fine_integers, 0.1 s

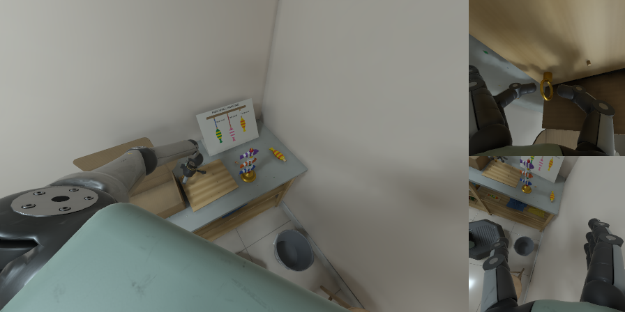R 414 -466 549, 50 57 -65, 87 -35 35, 126, tips 0 -75 145, 23 74 147, 0 74 147, -23 74 147. L 471 513 32, -12 46 -88, -96 -29 -2, 31, tips 0 25 129, 23 -103 129, 0 -23 131, -23 -101 130. Base. Head 23 52. Camera 123 28 887, 57 24 -78, 39 -92 0
41358,-46638,54877,-21331,-16860,-12272,12610,0,-7531,14509,2303,7363,14674,0,7363,14674,-2303,7363,14674,47108,51281,3242,-22401,16431,5466,3062,0,2484,12874,2303,-10279,12905,0,-2348,13072,-2303,-10140,13033,0,0,0,3986,9006

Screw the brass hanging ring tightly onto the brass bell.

41364,-46651,54866,-21329,-16869,-12281,12610,0,-7528,14510,2303,7360,14675,0,7360,14675,-2303,7360,14675,47043,51414,1928,-22393,16430,5422,3038,0,2489,12833,2303,-10281,12925,0,-2376,13084,-2303,-10265,12949,11,-10,1,3991,9004
